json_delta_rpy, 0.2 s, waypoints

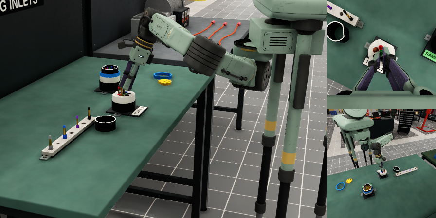R 653 -38 946, 38 5 -92, 15 -99 1, 6. Base. Camera 546 1578 1460, -1 -94 -35, -100 1 2

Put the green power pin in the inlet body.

{"arm": {"position": {"x": -0.1, "y": 0.0, "z": -2.0}, "rotation": {"roll": 0.2, "pitch": 0.9, "yaw": -0.5}, "grip": 0.00}, "base": {"forward": -0.4, "left": 0.0, "turn_left": 0.0}}
